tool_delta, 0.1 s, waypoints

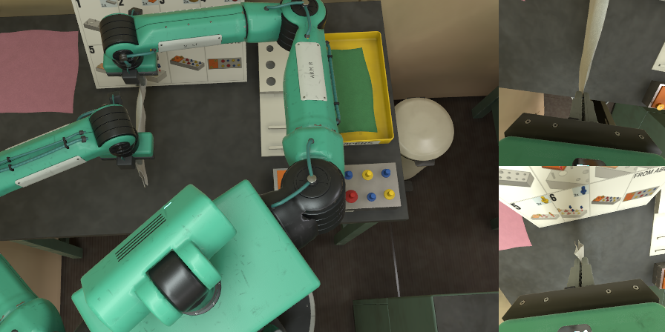R -256 1150 517, -1 100 1, 100 1 3, 2. L -253 1148 322, 0 100 -1, 100 0 2, 3. Base. Camera 2221, 0 97 26, 100 0 0

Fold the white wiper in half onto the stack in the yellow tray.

R501501500500500500498 L501501500500500500503 B496457291
